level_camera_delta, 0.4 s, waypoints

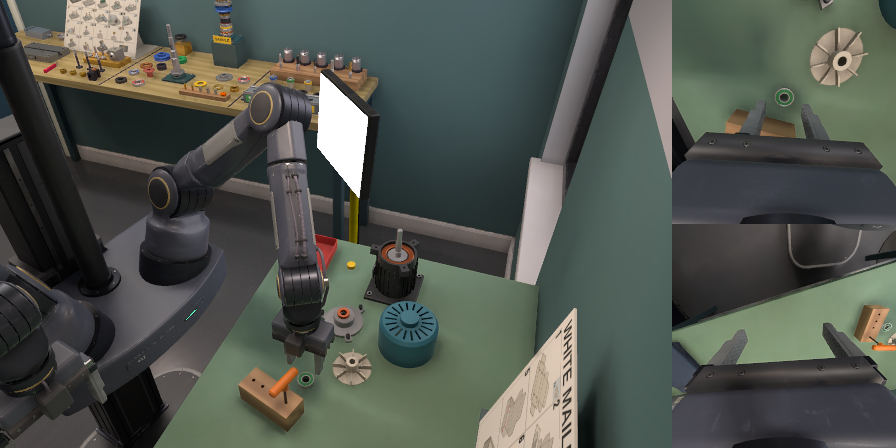R -381 669 380, 0 100 0, 52 0 85, 110. L -63 865 629, 0 100 1, 92 1 -40, 51. Camera 1751, 0 63 78, 100 0 0

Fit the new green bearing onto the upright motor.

R500500500 L500552499499501499500
